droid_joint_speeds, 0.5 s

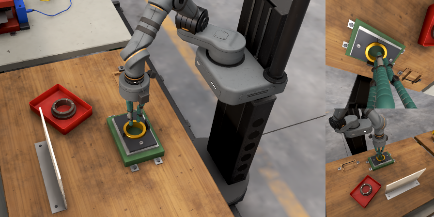R joints 50 -87 35 93 -17 61 -49, 481 121 101, 0 0 -100, 94 -33 0, 19. Torso joints 781. Base. Camera 820 1041 1209, -30 -61 -73, -92 38 6

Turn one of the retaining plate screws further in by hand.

[0.07, 0.03, -0.05, 0.09, 0.02, -0.05, -1.71, 0.85, -0.001, 0.000, 0.000, 0.000]
